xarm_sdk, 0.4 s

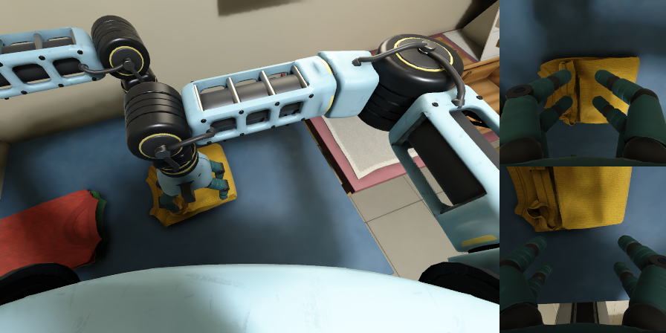R 282 106 891, 1 0 -100, 28 -96 0, 80, tips 19 -48 131, 19 48 131, -19 48 131, -19 -48 131. L 430 194 881, 0 0 -100, 33 -94 0, 25, tips 19 21 130, 19 -20 130, -19 -21 130, -19 20 130. Base. Head 0 62. Camera 118 2 1311, 47 0 -88, 0 -100 0
right.set_servo_cartesian([281.6, 106.4, 891.3, -179.9, -0.3, 16.3])
right.set_gripper_position(612)
right.move_thumb(18.6, -48.4, 131.0)
right.move_index(18.6, 48.3, 131.2)
right.move_middle(-18.6, 48.3, 131.2)
right.move_ring(-18.6, -48.4, 131.1)
left.set_servo_cartesian([429.7, 193.6, 881.0, -179.9, 0.1, 19.5])
left.set_gripper_position(194)
left.move_thumb(18.6, 21.2, 130.2)
left.move_index(18.6, -20.4, 130.3)
left.move_middle(-18.6, -20.6, 130.2)
left.move_ring(-18.6, 20.5, 130.2)
base.move(0.0, 0.0, 0.0)
head.move(-0.1, 61.7)

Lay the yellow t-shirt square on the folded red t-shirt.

right.set_servo_cartesian([301.2, 21.2, 908.3, -180.1, -0.1, 12.9])
right.set_gripper_position(616)
right.move_thumb(18.6, -48.6, 131.0)
right.move_index(18.6, 48.5, 131.1)
right.move_middle(-18.6, 48.7, 131.1)
right.move_ring(-18.6, -48.8, 131.1)
left.set_servo_cartesian([438.6, 149.1, 881.7, -180.0, 0.0, 19.6])
left.set_gripper_position(214)
left.move_thumb(18.7, 22.3, 131.0)
left.move_index(18.6, -22.1, 131.0)
left.move_middle(-18.6, -22.3, 130.9)
left.move_ring(-18.6, 22.2, 130.9)
base.move(-0.1, -0.1, 0.0)
